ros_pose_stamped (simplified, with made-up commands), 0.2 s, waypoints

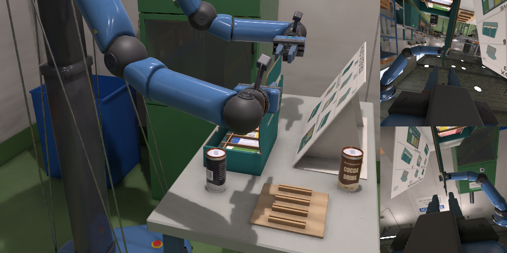R 554 -151 1109, 0 99 -10, -100 0 0, 26. L 549 141 1106, -1 -99 -10, 100 -1 0, 26. Base. Camera 725 -1092 1447, -33 85 -42, 94 35 -2
right_pose: {position: {x: 0.5545, y: -0.1514, z: 1.1087}, orientation: {x: -0.524, y: 0.527, z: 0.472, w: 0.474}}
right_gripper: {position: 0.0258}
left_pose: {position: {x: 0.5491, y: 0.1413, z: 1.1061}, orientation: {x: 0.527, y: 0.523, z: -0.475, w: 0.472}}
left_gripper: {position: 0.0263}
base: {forward: 0.0000, left: 0.0000, turn_left: 0.000}

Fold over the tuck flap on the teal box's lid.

right_pose: {position: {x: 0.5530, y: -0.1516, z: 1.1094}, orientation: {x: -0.525, y: 0.526, z: 0.472, w: 0.474}}
left_pose: {position: {x: 0.5530, y: 0.1419, z: 1.1088}, orientation: {x: 0.527, y: 0.524, z: -0.473, w: 0.473}}
base: {forward: 0.0002, left: 0.0000, turn_left: 0.000}
